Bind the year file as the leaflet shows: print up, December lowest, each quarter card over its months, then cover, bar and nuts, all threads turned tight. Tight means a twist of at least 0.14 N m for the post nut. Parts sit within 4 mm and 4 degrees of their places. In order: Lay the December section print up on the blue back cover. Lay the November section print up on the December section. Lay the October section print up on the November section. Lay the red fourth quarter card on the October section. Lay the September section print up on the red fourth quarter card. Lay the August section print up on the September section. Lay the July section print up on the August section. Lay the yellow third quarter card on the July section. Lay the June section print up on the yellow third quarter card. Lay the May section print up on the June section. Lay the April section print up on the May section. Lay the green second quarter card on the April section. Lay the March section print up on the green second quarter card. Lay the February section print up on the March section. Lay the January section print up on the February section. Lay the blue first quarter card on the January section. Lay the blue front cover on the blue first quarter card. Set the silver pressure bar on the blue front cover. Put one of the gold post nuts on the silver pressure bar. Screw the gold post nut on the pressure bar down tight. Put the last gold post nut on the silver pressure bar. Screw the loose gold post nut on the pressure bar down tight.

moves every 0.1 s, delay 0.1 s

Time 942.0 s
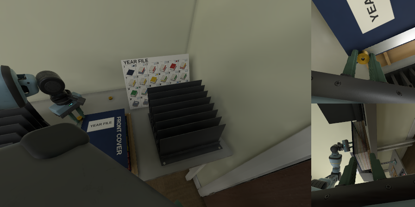C545 R516627252432502573503600499029e558612136 L404611328500600500442500419025e360534271 E530545

hold
hold
hold
hold
L500500500500513500500e499503499
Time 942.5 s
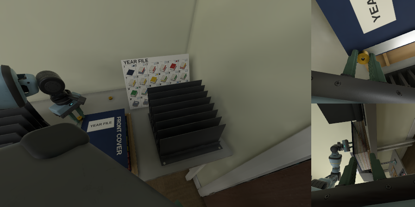C545 R516627252432502573503600499029e558612136 L404611328500600500463500407023e360533271 E530545

L500500500500525500500
L500500500500528500500
L500500500500525500500
L500500500501520500500
L500500500501514500500
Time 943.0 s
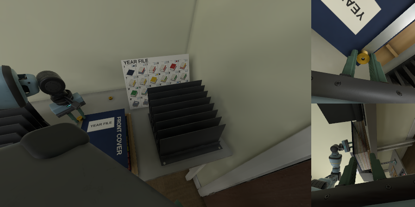C545 R516627252432502573503600499029e558612136 L404611328500600500428500431025e360534271 E530545

L500500500500508500500
hold
hold
L500500500500500500510
L500500500500500500509
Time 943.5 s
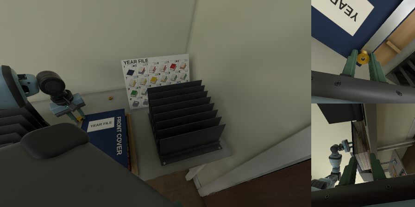C545 R516627252432502573503600499029e558612136 L404611328500600499423500436030e360534271 E530545

hold
hold
L500498500500500500506
L500487500
L500476502500498500506
L502477510500488499500
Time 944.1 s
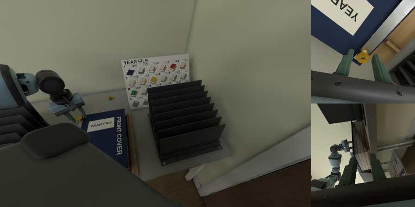C545 R516627252432502573503600499029e558612136 L404608328500600499424500435042e360533270 E530545

L504485520499476498500e503509512
L507496533498463496500
L509504543498452496500
L511507547497446496500
L511507547497445496500
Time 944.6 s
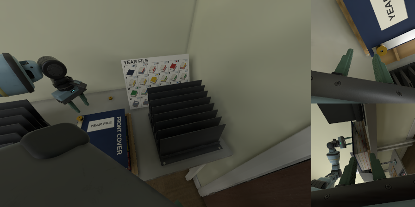C545 R516627252432502573503600499029e558612136 L407603344506600499477500403042e365539283 E530545

L509506547498446497500
L509505547498446499500
L508503547498445501500
L508503547498446502500
L508502547497446503500e535513535
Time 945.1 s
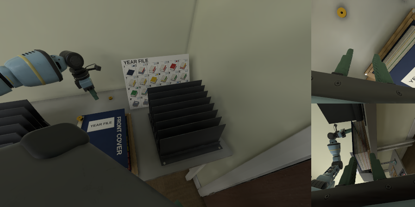C545 R516627252432502573503600499029e558612136 L412606370508600502572496430042e378548301 E530545

L508503545497446504500e541509537
L507507540497446504500e542507533
L505515533497446503500
L503528519499447502500
L501537506500451501500
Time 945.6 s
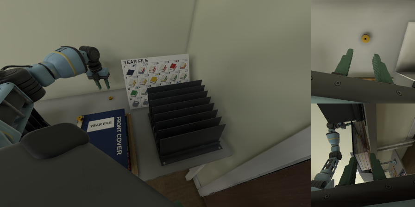C545 R516627252432502573503600499029e558612136 L416611390501600499597500525042e398553317 E530545

L498532501500463500500
L499521500500476500500
L500510500501488500500
hold
hold
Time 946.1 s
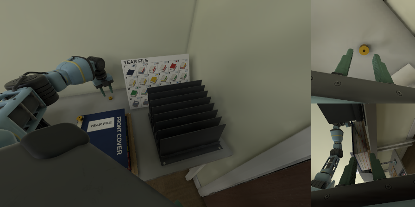C545 R516627252432502573503600499029e558612136 L415623391500600500573500568042e400557317 E530545

L501505500
L502511500
L503517500
L503520500
L502518500
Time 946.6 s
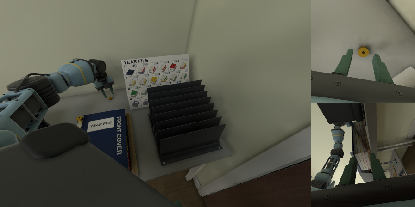C545 R516627252432502573503600499029e558612136 L416628391500600500573500568042e402560317 E530545

L500513500
L500507500
hold
hold
hold
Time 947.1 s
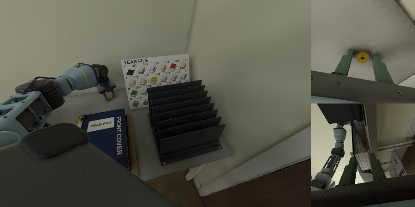C545 R516627252432502573503600499029e558612136 L416633391500600500573500568042e403562317 E530545

L500500500500500500460
L500500500499500500460
L500500500499500500465
hold
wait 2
L500496500
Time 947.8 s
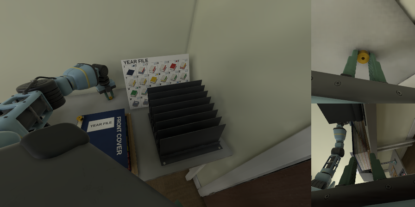C545 R516627252432502573503600499029e558612136 L416633391500600500573500568023e403562318 E530545

L500488500
L499475500
L499460500e489480498
L499450495500499500500
L499446488500497500500
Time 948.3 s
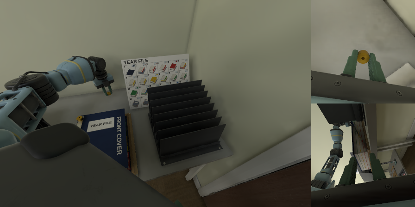C545 R516627252432502573503600499029e558612136 L416617390500600500573500568023e398554316 E530545

L498455475500495500500
L498471461500492500500
L497485451499490500500
L497494444499489500500
L498499439499488499500
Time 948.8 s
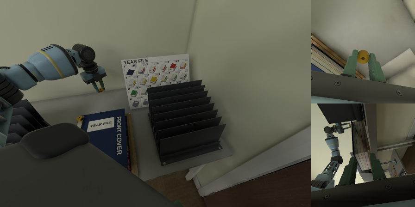C545 R516627252432502573503600499029e558612136 L416602369499600501562500579023e379547302 E530545

L498500437499488499500
L498500439499488499500
L498501443499489499500
L498501450499490500500e482488468
L498501465499493500500
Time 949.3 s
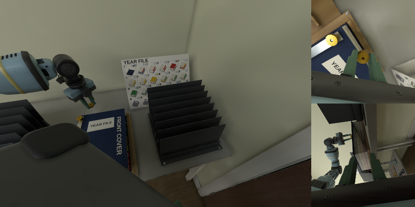C545 R516627252432502573503600500029e558612136 L415602338499600501544500590023e364538282 E530545

L499501480499496499500
L500502491
hold
L500500500
hold
R500499500
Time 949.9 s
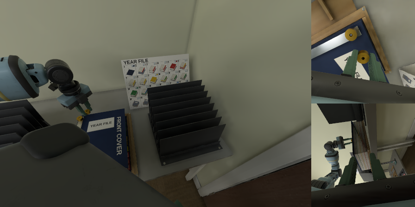C545 R516627252432502573503600499029e558612136 L415603333500600500541500591023e363537278 E530545

R500497500 L500501500
R500495500e501496500 Le500496501
R500491501e500492501 Le501492502
R500488501e500488501 Le501489503
R500486500e500486500 L500501500e501488503
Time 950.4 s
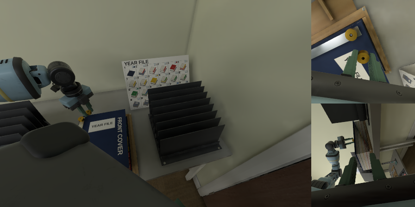C545 R517627254432502573503600500029e559613137 L415607334500600500541500591023e363538280 E530545

R501484500501500500500e500485500 Le501487504
R501482500e500483500 L501501499e502486504
R500480500e500481500 Le502484505
R500480500e500480500 Le502484505
R500479501500500499500e500480500 Le502484505
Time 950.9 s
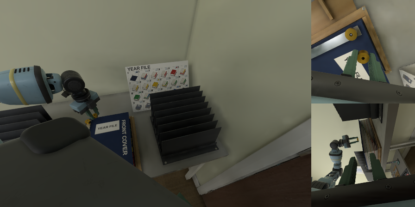C545 R520628258432501573503600501029e562615142 L418619338500600500541500591023e367542286 E530545

R500479500e499480500 Le503485505
R500480500e499480500 Le503485505
R500481500e498480500 L501500500e504485505
R500482500e498482500 L501500500e504486505
R500485499e498485499 L501499500e504488504
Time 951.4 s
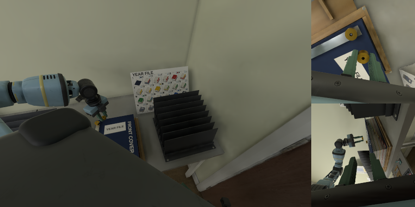C545 R525631267432502573504600501029e566618150 L423633347500600500541500591023e373548297 E530545

R500488499e498489499 Le503491502
R499490499e498491499 L500498500e502493501
R499493499499500501500e499494499 L500498500e501495500
Re499496500 Le501497500
hold
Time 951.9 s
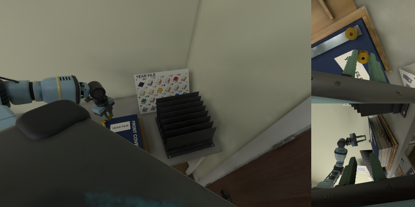C545 R528633272432502573502600499029e568620155 L426639352499600500541500591023e378550304 E530545

R500499500
hold
hold
hold
hold
L502499501 B500500501
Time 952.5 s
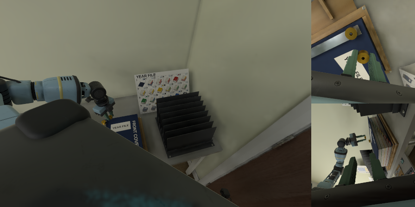C545 R528633272432502573502600500029e568620155 L426638352499600500541500591023e378550304 E530545

L504499502 B500500503
L505499503500501500500 B500500506
L507499504 B500500508
L509499504500502500500 B500500509
L511499505500503500500 B500500511
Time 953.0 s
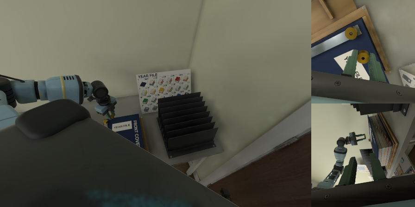C545 R528633272432502573503600500029e568620155 L429638354499600500543500590023e380551306 E530545

L513499506500503500500 B500500513
L515500507500503499500 B500500515
L517500507500503499500 B500500517
L517499507500503500500 B500500518
L519499508500504500500 B500500519
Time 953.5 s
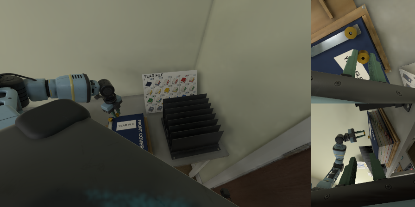C545 R528633272432502573503600500029e568620155 L437638358500600500548500588023e385554312 E530545

L521499508500504500500 B500500520
L521499508501504500500 B500500521
L522500508501505500500 B500500523
L523500507500505500500 B500500524
L524500507500505500500 B500500524
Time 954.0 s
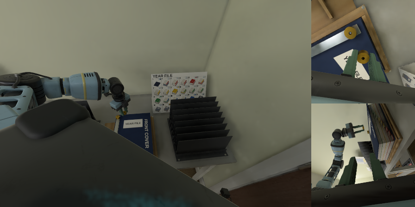C545 R528633272432502573503600500029e568620155 L449638362500600500555500583023e393557318 E530545

L525499507500505500500 B500500523
L524499506500504500500 B500500523
L524499506500504500500e519501512 B500500524
L524500506501505500500 B500500524
L524500505501505500500 B500500523
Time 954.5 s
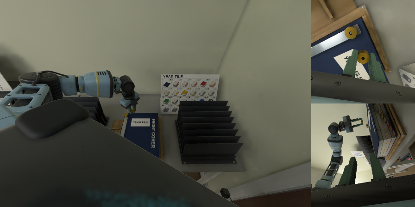C545 R528632272432502573502600500029e568620155 L462638366500600500563500578023e404559325 E530545

L523500504500504500500 B500500522
L522499504500504500500 B500500521
L522499503500504500500 B500500521
L521499503500504500500 B500500520
L519500502500504499500 B500500518
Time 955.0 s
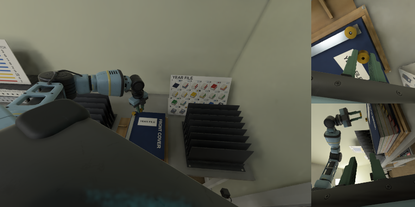C545 R528632272432502573503600500029e568620155 L475638368499600500568500573023e413561329 E530545

L517500502500503499500 B500500516
L515500501500503500500 B500500515
L513500501500503500500 B500500513
L512500501500502500500 B500500511
L510500501500502500500 B500500509
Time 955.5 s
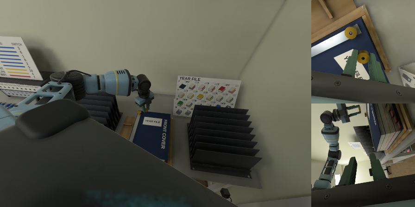C545 R528632272432502573503600500029e568620155 L483638369500600500572500569023e420562331 E530545

L507499501 B500500508
L505499500 B500500506
L503500500
hold
hold
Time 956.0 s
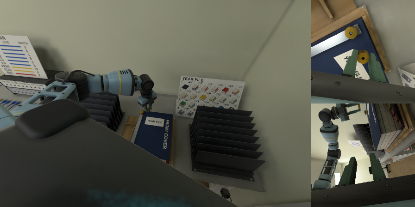C545 R528632272432502573503600500029e568620155 L485638369500600500573500568023e422562332 E530545

hold
L497500494500499499500
L493500486500497499500
L487500474499494498500
L483500463499492497500
L479500454499490497500
